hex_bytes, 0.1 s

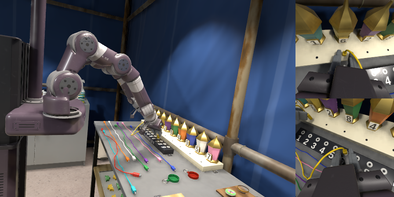R 98 325 1027, 37 71 60, 85 1 -53, 23. L 73 326 1265, 70 71 10, 13 0 -99, 22. Base. Camera 1223, 1 12 99, 99 -12 0

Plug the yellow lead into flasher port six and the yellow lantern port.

8848017178898377F1C0888A80470E79481C82FC2C800800800
